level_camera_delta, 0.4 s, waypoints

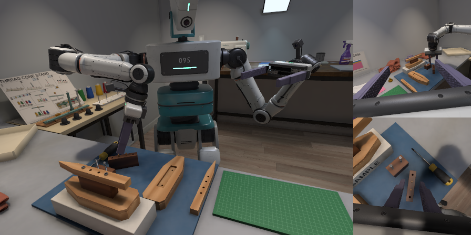R -209 329 565, -39 92 -8, -23 -1 97, 42. L 266 133 619, -88 7 -47, -48 -2 88, 128. Camera 422, -2 38 92, 100 6 0

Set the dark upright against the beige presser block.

R500551499499498500500
